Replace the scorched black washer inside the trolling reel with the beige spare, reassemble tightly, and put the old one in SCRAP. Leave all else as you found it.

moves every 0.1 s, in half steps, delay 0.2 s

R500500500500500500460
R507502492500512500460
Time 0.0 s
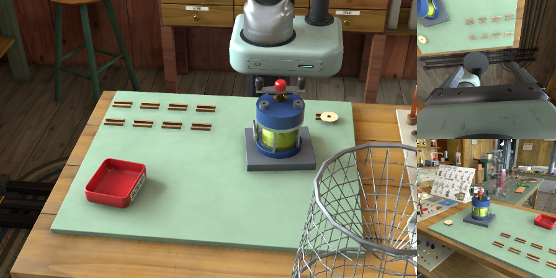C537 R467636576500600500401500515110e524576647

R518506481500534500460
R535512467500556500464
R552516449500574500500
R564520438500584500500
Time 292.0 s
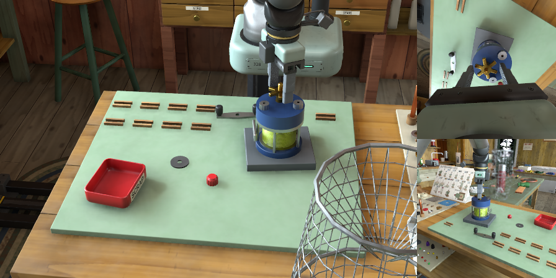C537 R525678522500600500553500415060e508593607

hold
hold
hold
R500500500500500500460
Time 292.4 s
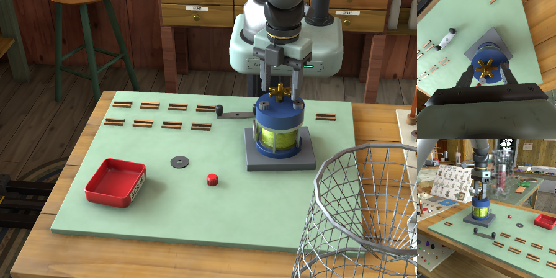C537 R525678522500600500582500443060e506593607

R500500500500500500460
R500500500500500500460
R500500500500500500490
R500500500500524500490
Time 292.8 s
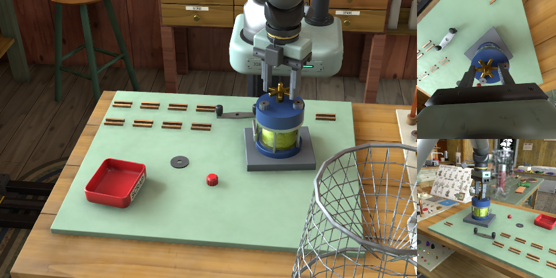C537 R525678522500600500582500443052e506593606

R500500500500568500490
R500500500500596500500
R500500500500604500500
R500500500500606500500
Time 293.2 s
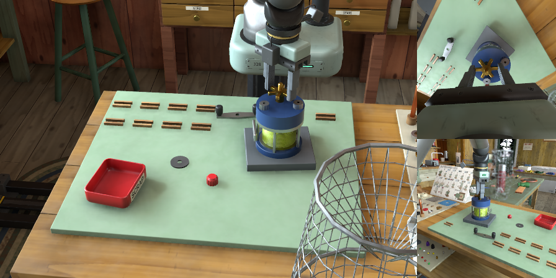C537 R525678522500600500559500419052e508593607

R500500500500606500500
R500500500500604500500
R500500500500606500500
R500500500500606500500
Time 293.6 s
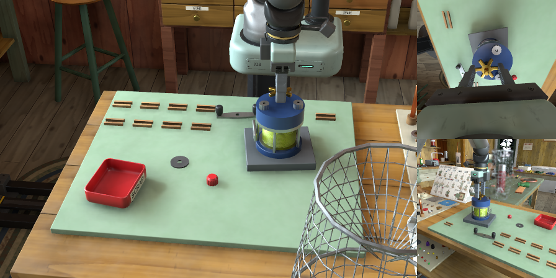C537 R525678522500600500483500402052e514591607

R500500500500606500500e514496502
R500500500498606501500
R500500500498606501500
R500500500498604501500
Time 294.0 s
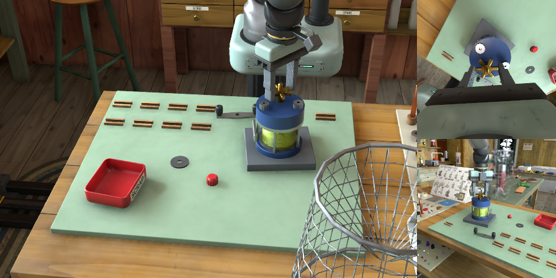C537 R525678522500600500412500453052e519590607

R500500500498604501500
R500500500498606501500
R500500500498606501500
R500500500498606501500
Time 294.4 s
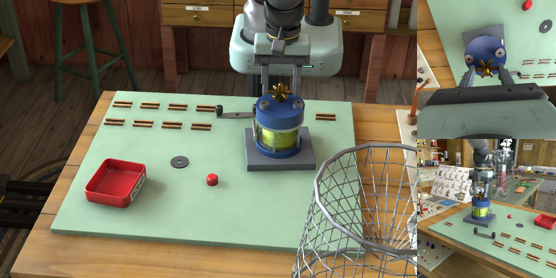C537 R525678522500600500405500531052e524589607

R500500500498606501500
R500500500498606501500
R500500500500606500500
R500500500500604500500
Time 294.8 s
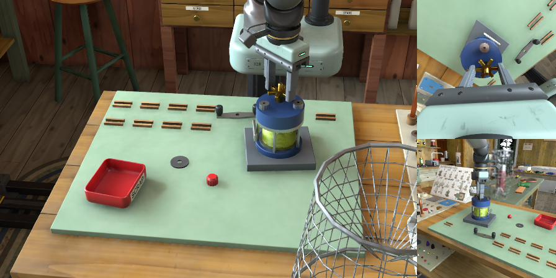C537 R525678522500600500448500586052e527589607

R500500500500604500500
R500500500500606500500
R500500500500606500500
R500500500500606500500
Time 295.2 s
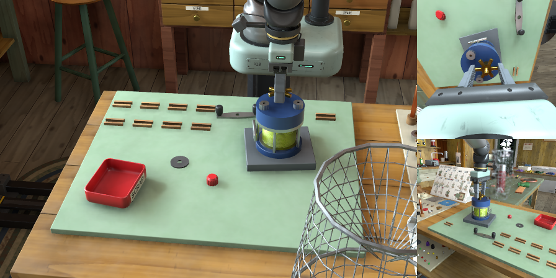C537 R525678522500600500535500594052e532589607

R500500500500606500500
R500500500500582500500
R500500500500538500500
R500500500500510500500
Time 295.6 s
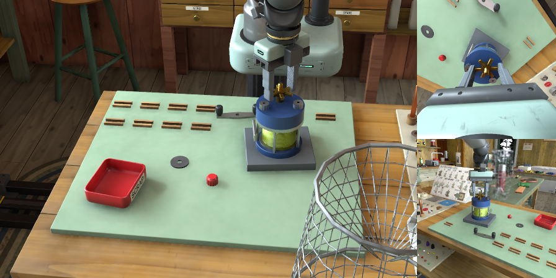C537 R525678522500600500586500550052e536590607

hold
hold
R500500500500498500510
R500500500500498500508
R500500500500500500500
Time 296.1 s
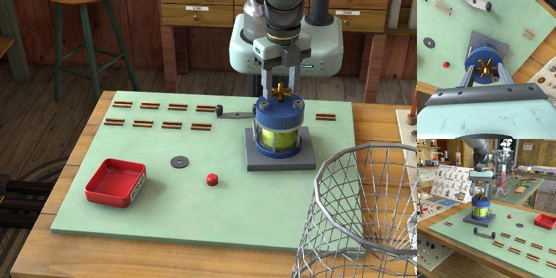C537 R525678522500600500591500542052e537590607

hold
R500500500500474500500
R500500500500428500500
R500500500500396500500
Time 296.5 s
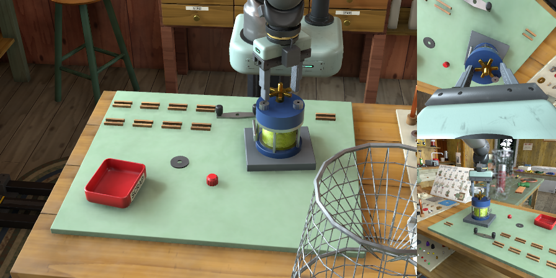C537 R525678522500600500587500549060e536590607

R500500500500386500500
R500500500500386500500
R500500500500386500500
R500500500500386500500e471500501
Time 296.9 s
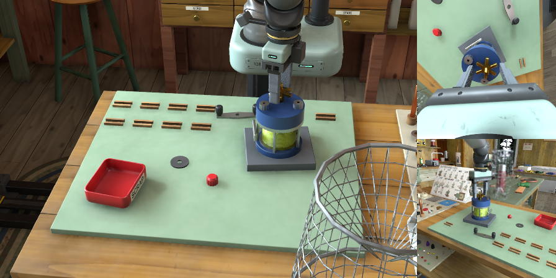C537 R525678522500600500533500594060e533589607

R500500500500386500500
R500498500500386500500
R502500499500386500500
R500500500500386500500
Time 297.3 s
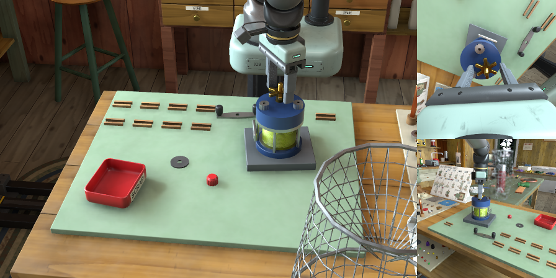C537 R525678522500600500440500580060e527589607

R498500501500386500500
R500500500500386500500
R500502500500386500500
R500500500500384500500
